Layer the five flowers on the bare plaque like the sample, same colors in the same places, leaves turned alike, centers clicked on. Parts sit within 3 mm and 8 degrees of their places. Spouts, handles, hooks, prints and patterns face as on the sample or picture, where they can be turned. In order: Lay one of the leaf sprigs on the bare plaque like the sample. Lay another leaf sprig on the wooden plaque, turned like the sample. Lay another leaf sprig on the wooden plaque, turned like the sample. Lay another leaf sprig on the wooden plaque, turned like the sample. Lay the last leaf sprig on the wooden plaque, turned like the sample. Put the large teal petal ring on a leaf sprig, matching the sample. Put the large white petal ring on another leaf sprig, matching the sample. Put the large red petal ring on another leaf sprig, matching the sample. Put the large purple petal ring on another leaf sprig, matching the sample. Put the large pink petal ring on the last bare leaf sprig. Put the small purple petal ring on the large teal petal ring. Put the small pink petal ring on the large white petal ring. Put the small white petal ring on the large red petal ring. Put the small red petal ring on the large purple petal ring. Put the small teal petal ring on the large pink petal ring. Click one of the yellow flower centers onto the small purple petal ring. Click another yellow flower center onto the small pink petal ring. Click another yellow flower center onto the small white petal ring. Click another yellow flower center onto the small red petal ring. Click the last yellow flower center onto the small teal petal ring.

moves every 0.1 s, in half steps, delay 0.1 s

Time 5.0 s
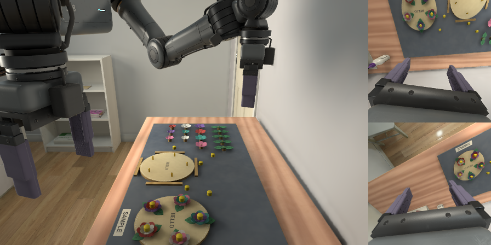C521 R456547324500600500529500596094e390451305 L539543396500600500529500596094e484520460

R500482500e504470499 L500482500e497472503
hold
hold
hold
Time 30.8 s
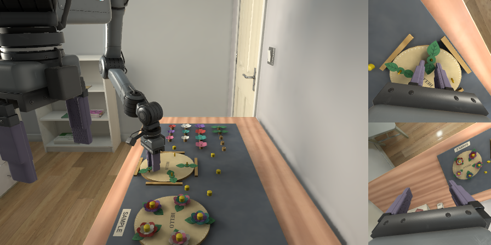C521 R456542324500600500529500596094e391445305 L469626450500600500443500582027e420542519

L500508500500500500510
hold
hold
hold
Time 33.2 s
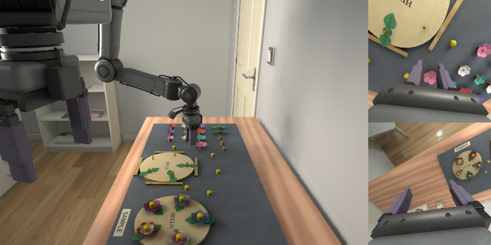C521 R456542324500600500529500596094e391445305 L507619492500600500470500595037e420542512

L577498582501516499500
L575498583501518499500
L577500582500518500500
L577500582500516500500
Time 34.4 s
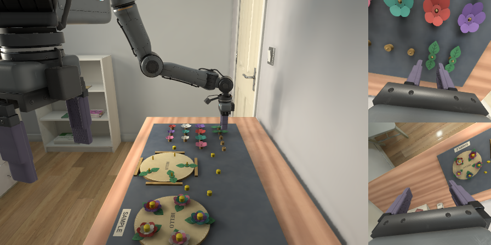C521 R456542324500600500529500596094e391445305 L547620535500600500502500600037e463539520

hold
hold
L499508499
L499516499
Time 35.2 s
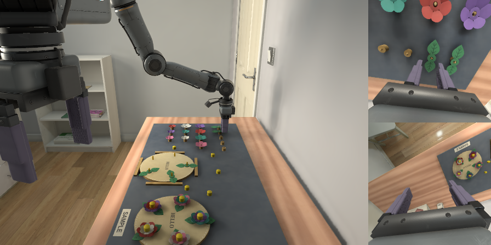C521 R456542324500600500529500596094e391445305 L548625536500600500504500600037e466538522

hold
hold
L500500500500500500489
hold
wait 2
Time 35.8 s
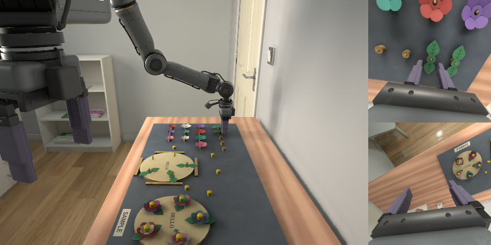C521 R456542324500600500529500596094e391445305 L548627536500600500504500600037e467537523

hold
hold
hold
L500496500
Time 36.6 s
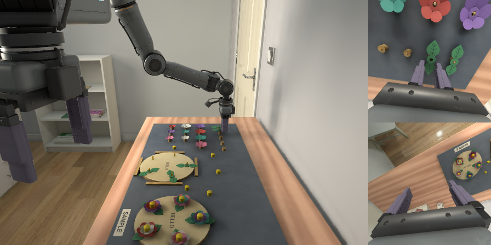C521 R456542324500600500529500596094e391445305 L548624536500600500503500600027e466538523

L481478485500504500500
L462484467500508500500
L443490449500514500500
L427496437500516500500
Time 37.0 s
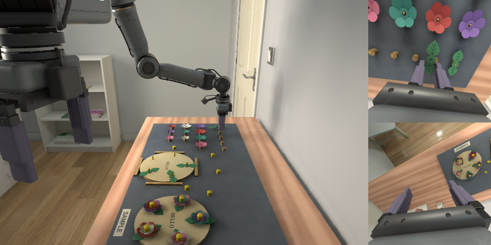C521 R456542324500600500529500596094e391445305 L542620530500600500508500600027e459540520

L420500430500518500500
L417502427501520501500
L416500425501520501500
L416500428499518501500
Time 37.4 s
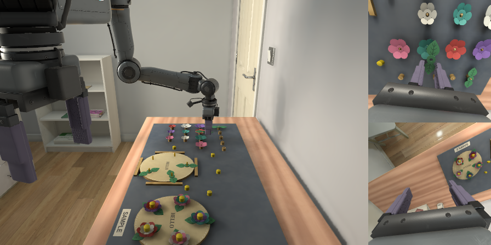C521 R456542324500600500529500596094e391445305 L524619515500600501522499597027e441544514

L416502428499518501500
L419502428500520500500
L419500428500520500500
L416500428499518501500
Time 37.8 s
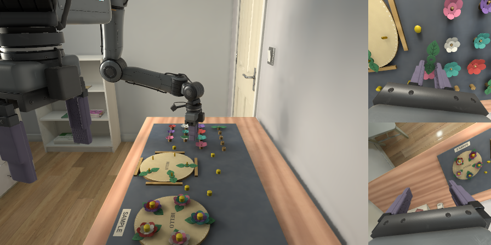C521 R456542324500600500529500596094e391445305 L506619498500600501537499593027e424543515

L417502427499518501500
L417502427500520500500
L419502428499520499500
L423506432499518501500
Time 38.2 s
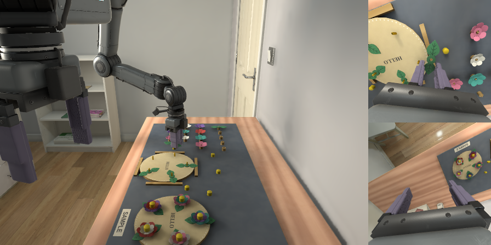C521 R456542324500600500529500596094e391445305 L488619482500600501550499587027e415539525

L429510440499516501500
L443510449499512501500
L455508462500510500500
L470506473500508500500
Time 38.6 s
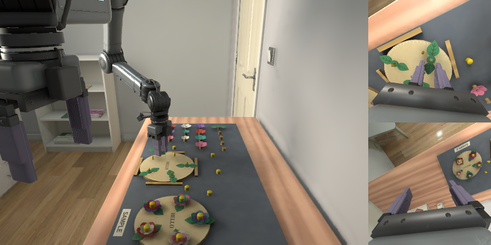C521 R456542324500600500529500596094e391445305 L473621470500600500559500581027e417537534

L482504486
L490502492499502501500
hold
hold
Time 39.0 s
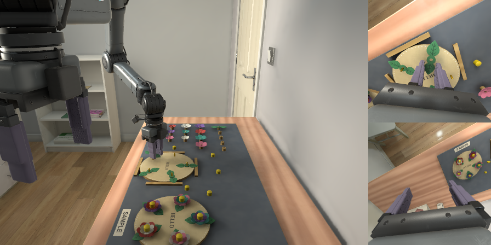C521 R456542324500600500529500596094e391445305 L470622467500600500561500579027e420537536

hold
L500504500
L499508501500502500500
L499512501
L501514501
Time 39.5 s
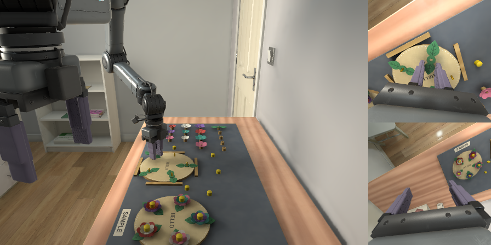C521 R456542324500600500529500596094e391445305 L470623467500600500561500579027e420537535

L500514500
L500514500
L500512500
L500508500500500500510
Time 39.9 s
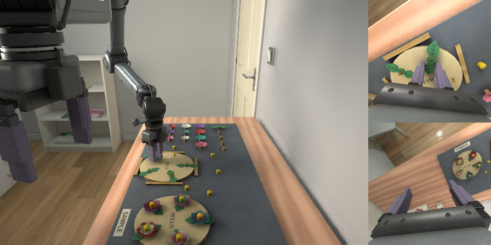C521 R456542324500600500529500596094e391445305 L470626467500600500562500578027e421538535

L500504500
hold
hold
hold
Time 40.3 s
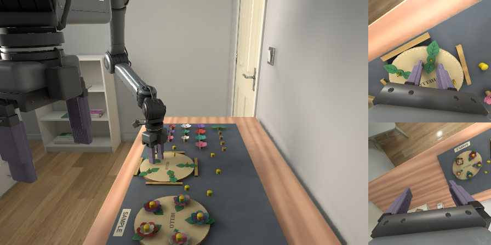C521 R456542324500600500529500596094e391445305 L470627467500600500562500578037e422538535

L500496500
L500490500
L500482500
L501476501
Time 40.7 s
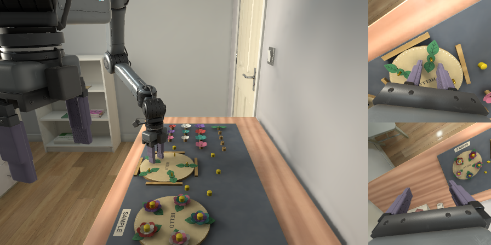C521 R456542324500600500529500596094e391445305 L470626467500600500562500578037e421538535

L508472509500498500500
L519474518500496500500
L535480536500492500500
L551486553500488500500
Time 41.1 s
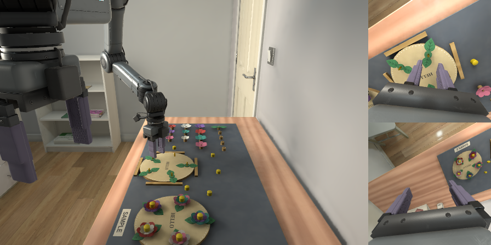C521 R456542324500600500529500596094e391445305 L472620469500600500561500579037e418537535

L563494567500484500500
L573498574501484499500
L577500579501484499500
L578500580500482500500
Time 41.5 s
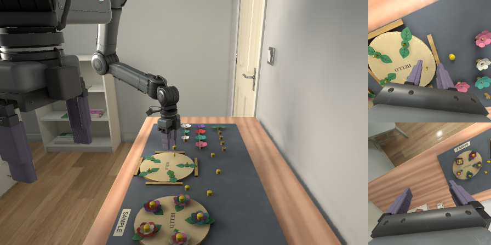C521 R456542324500600500529500596094e391445305 L485619483500600500552500585037e412538527

L577500579500482500500
L575500580501482499500
L575500580501482499500
L577498579501482499500
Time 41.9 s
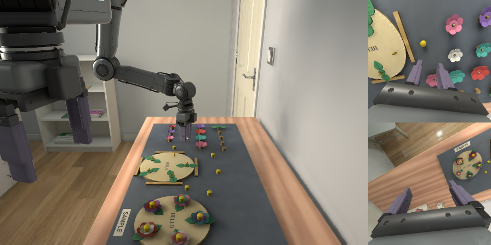C521 R456542324500600500529500596094e391445305 L502619500500600500540500592037e417542515

L577498579500482500500
L575500580500484500500
L577500579501484499500
L577498579503482500500
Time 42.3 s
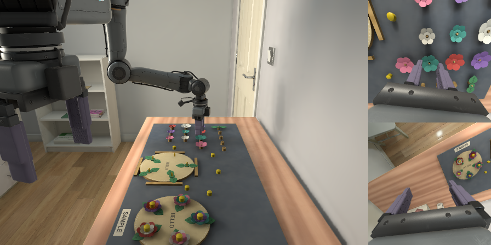C521 R456542324500600500529500596094e391445305 L518619518500600499527501596037e433544512

L575498580503482500500
L574500579501482499500
L570504574500484500500
L563506567500486500500
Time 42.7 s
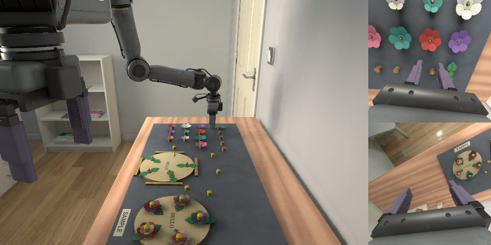C521 R456542324500600500529500596094e391445305 L535619536500600500514500599037e451542518

L554504554501488499500
L540506542501490499500
L527504527500494500500
L515502516
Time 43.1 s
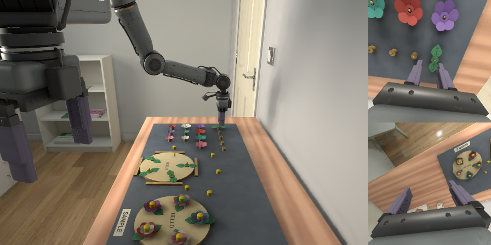C521 R456542324500600500529500596094e391445305 L546620548500600500505500600037e465537526

L507502507501498499500
hold
L500500500500500500500
hold
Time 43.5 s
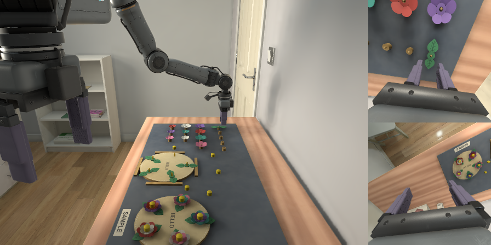C521 R456542324500600500529500596094e391445305 L549621550500600500503500600037e468536527

hold
L499506501
L500514500
L500522500
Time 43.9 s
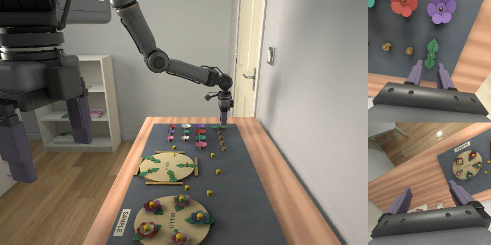C521 R456542324500600500529500596094e391445305 L549621551500600500503500600037e468536527

L500524500
L500520500
L500514500
hold
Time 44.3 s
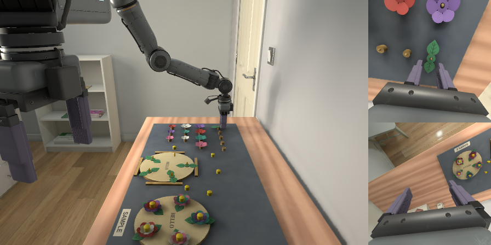C521 R456542324500600500529500596094e391445305 L549626551500600500503500600037e470534528

hold
L500500500500500500489
hold
hold
hold
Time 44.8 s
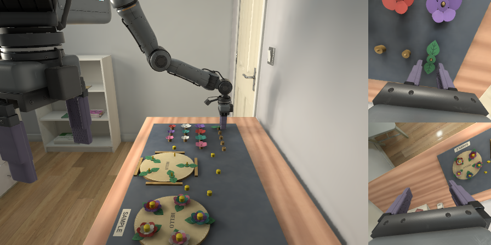C521 R456542324500600500529500596094e391445305 L548627551500600500503500600037e471534528

hold
hold
L500498500
L500496500
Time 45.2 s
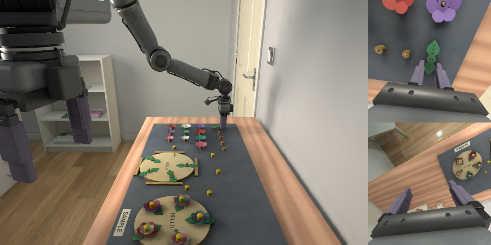C521 R456542324500600500529500596094e391445305 L549627551500600500503500600028e471534528

L500492500
L501484499
L499478499
L493476493500496500500
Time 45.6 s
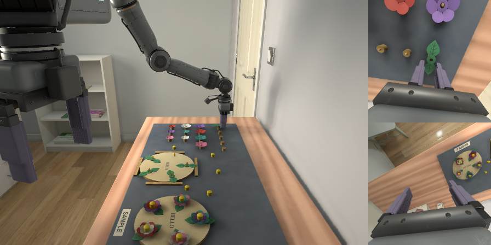C521 R456542324500600500529500596094e391445305 L549625551500600500503500600028e470535528

L485480484500492500500
L473484470500484500500
L460488456500476500500
L450496442500470500500
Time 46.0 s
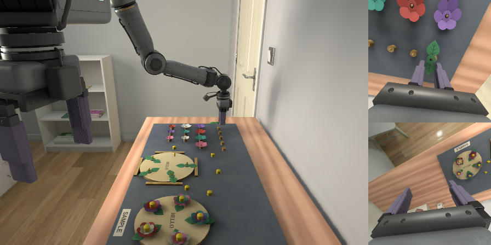C521 R456542324500600500529500596094e391445305 L546620547500600500496500600028e464538524

L445500436500468500500
L444502435500466500500
L442502433500466500500
L444500435500466500500
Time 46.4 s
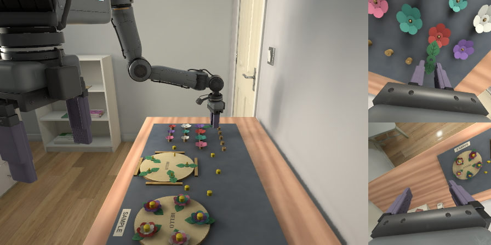C521 R456542324500600500529500596094e391445305 L534619534500600500473500596028e449543514

L444500435499466501500
L444502435499466501500
L442502433500466500500
L442500433500466500500
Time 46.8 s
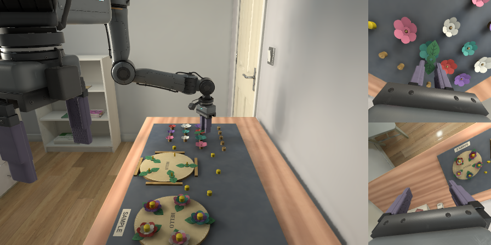C521 R456542324500600500529500596094e391445305 L522619519500600500448500586028e434544507

L444500435500466500500
L445500434500466500500
L444502435500466500500
L444502435500466500500
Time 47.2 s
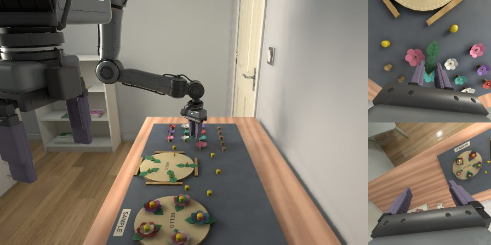C521 R456542324500600500529500596094e391445305 L509619504500600500428500569028e421543506

L445504436500466500500e462490518
L448506439500468500500e469492520
L452508447499472501500e477492513
L461508454499476501500e484494506
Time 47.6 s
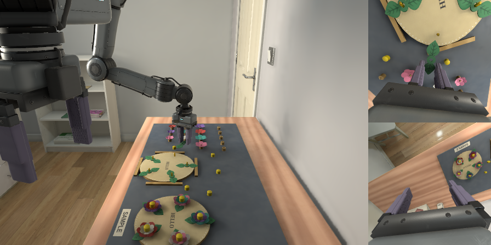C521 R456542324500600500529500596094e391445305 L497620490500600501412500548028e412541510

L469508466500482500500e490496501
L479508476500488500500e493498498
L489504485500492500500
L496500493
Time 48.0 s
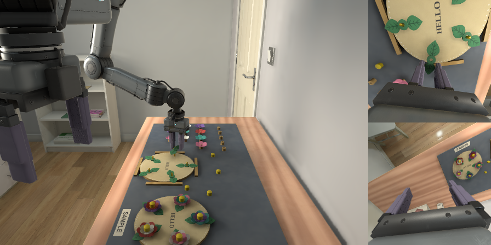C521 R456542324500600500529500596094e391445305 L490622482500600500406500535028e410540511

L499500499
hold
hold
L501504499500502500500
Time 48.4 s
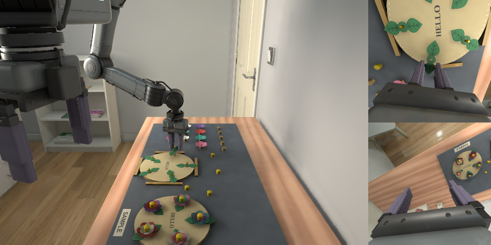C521 R456542324500600500529500596094e391445305 L489622481500600500406500533028e410540511

L501508499
L500512500
L500514500
L500516500
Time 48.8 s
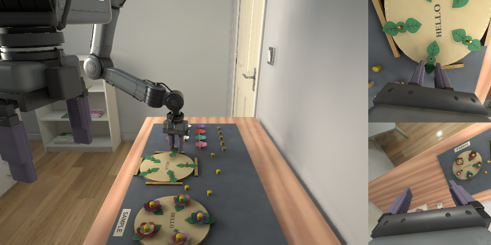C521 R456542324500600500529500596094e391445305 L489624481500600500406500534028e410540510

L500514500
L500512500
L500508500500500500510
hold
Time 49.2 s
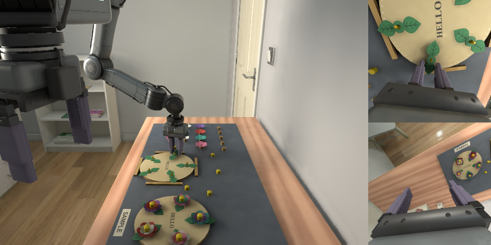C521 R456542324500600500529500596094e391445305 L490627481500600500406500534028e410540508

hold
hold
hold
hold
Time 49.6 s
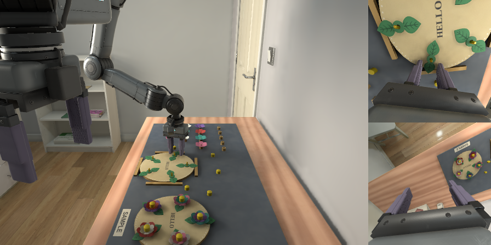C521 R456542324500600500529500596094e391445305 L489627481500600500406500534038e410540508

hold
L500496500
L500490500
L501482501
L501476501
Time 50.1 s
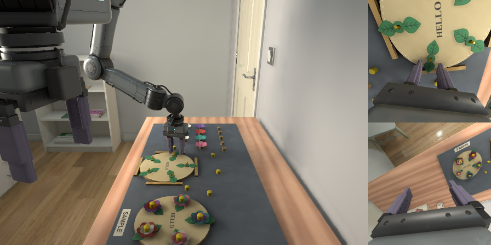C521 R456542324500600500529500596094e391445305 L489626481500600500406500534038e410540509

L507474507500504500500
L515474516500510500521
L527480532500516500500
L539486546500522500500
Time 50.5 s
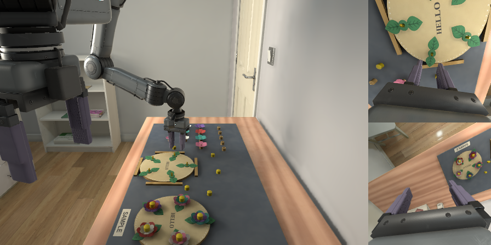C521 R456542324500600500529500596094e391445305 L491620483500600500407500538038e410540511

L548492556500528500500
L555498566500532500500
L556502571500534500500
L556502568500534500500
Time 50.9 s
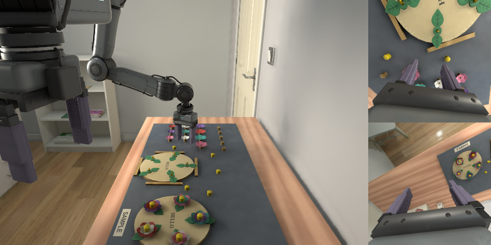C521 R456542324500600500529500596094e391445305 L501619495500600500417500556059e414541508

L552504563500532500500
L548506559500528500500
L539506549500522500500
L531506537500518500500
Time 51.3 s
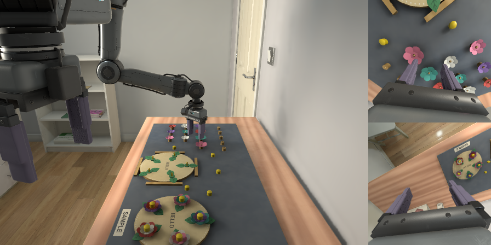C521 R456542324500600500529500596094e391445305 L511619508500600500431500572059e424543506

L520504525500512500500
L512502513501506499500
L504502504
L501502501500502500500
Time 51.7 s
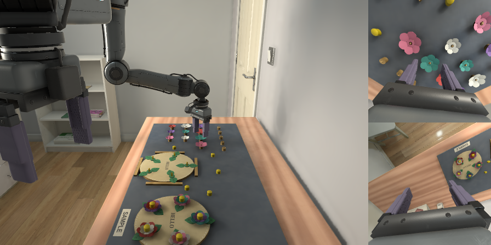C521 R456542324500600500529500596094e391445305 L517620515500600500440500580059e430544507

hold
hold
L500506500
L500512500
